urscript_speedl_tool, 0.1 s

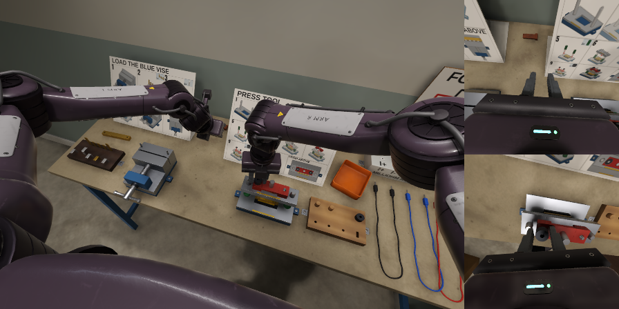R 86 618 365, 1 100 0, 100 -1 -7, 33. L -65 572 537, 17 84 52, 95 0 -32, 23. Base. Camera 1616, 0 80 60, 100 0 0

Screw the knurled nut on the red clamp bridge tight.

speedl(in_tool([-0.002, 0.002, 0.000, -0.02, 0.02, -1.97]), a=5) # right
rq_move(178) # right
speedl(in_tool([0.000, 0.000, 0.000, 0.00, 0.00, 0.00]), a=5) # left
rq_move(201) # left
set_base([0.000, 0.000, 0.00])
